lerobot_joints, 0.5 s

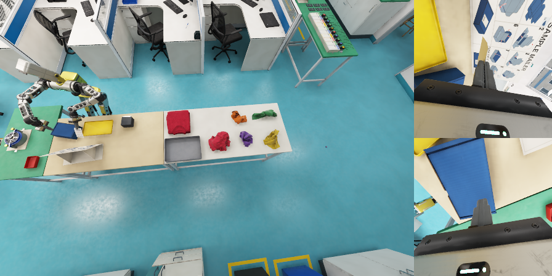R joints 110 -2 -110 46 -62 90 -46, 550 -7 196, 0 0 -100, 100 0 0, 0. L joints 121 65 -116 127 -127 66 -13, 499 259 202, 76 5 -65, 65 5 76, 0. Torso joints 347. Base. Camera 942 1683 1682, -34 -1 -94, -13 99 4
{"right_j1.pos": 110.0, "right_j2.pos": -1.5, "right_j3.pos": -109.8, "right_j4.pos": 46.4, "right_j5.pos": -61.9, "right_j6.pos": 89.8, "right_j7.pos": -45.6, "right_grip.pos": 0, "left_j1.pos": 120.5, "left_j2.pos": 64.9, "left_j3.pos": -116.2, "left_j4.pos": 127.5, "left_j5.pos": -126.6, "left_j6.pos": 65.6, "left_j7.pos": -13.1, "left_grip.pos": 0, "t1.pos": 346.9, "forward.pos": 0.0, "left.pos": 0.0, "turn_left.pos": 0.0}

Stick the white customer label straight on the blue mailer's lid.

{"right_j1.pos": 109.9, "right_j2.pos": -1.4, "right_j3.pos": -109.9, "right_j4.pos": 46.6, "right_j5.pos": -61.9, "right_j6.pos": 89.6, "right_j7.pos": -45.6, "right_grip.pos": 0, "left_j1.pos": 115.4, "left_j2.pos": 40.4, "left_j3.pos": -111.5, "left_j4.pos": 127.7, "left_j5.pos": -131.6, "left_j6.pos": 76.2, "left_j7.pos": 9.1, "left_grip.pos": 0, "t1.pos": 348.4, "forward.pos": 0.1, "left.pos": 0.0, "turn_left.pos": 0.0}
